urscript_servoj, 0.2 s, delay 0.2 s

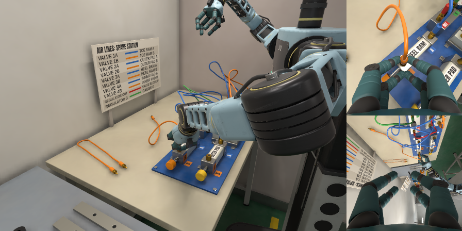R joints 123 79 -80 114 -53 86 77, 397 -230 461, 32 56 -77, -87 50 0, 26, tips 19 -21 131, 19 21 131, -19 21 131, -19 -21 131. L joints 89 71 -116 128 -104 30 -91, 412 132 96, 29 -56 -78, -87 -50 4, 8, tips 18 11 131, 19 -13 130, -19 -4 130, -19 6 130. Torso joints 771. Base. Camera 257 772 495, 25 -88 -40, -96 -27 -2
servoj([2.1499, 1.3853, -1.4000, 1.9879, -0.9230, 1.5071, 1.3358]) # right
rq_move(195) # right
set_thumb([0.019, -0.021, 0.131]) # right
set_index([0.019, 0.021, 0.131]) # right
set_middle([-0.019, 0.021, 0.131]) # right
set_ring([-0.019, -0.021, 0.131]) # right
servoj([1.5540, 1.2345, -2.0307, 2.2254, -1.8196, 0.5207, -1.5945]) # left
rq_move(237) # left
set_thumb([0.018, 0.011, 0.131]) # left
set_index([0.019, -0.013, 0.130]) # left
set_middle([-0.019, -0.004, 0.130]) # left
set_ring([-0.019, 0.006, 0.130]) # left
set_torso([0.771])
set_base([0.000, 0.000, 0.0000])

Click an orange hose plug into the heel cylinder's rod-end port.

servoj([2.1499, 1.3841, -1.4001, 1.9864, -0.9232, 1.5074, 1.3355]) # right
set_middle([-0.019, 0.020, 0.131]) # right
set_ring([-0.019, -0.021, 0.130]) # right
servoj([1.5392, 1.2184, -2.0347, 2.2115, -1.8383, 0.5086, -1.5813]) # left
rq_move(255) # left
set_thumb([0.018, -0.020, 0.110]) # left
set_index([0.020, 0.030, 0.094]) # left
set_middle([-0.019, 0.037, 0.090]) # left
set_ring([-0.019, -0.034, 0.093]) # left
set_base([0.000, 0.000, 0.0002])
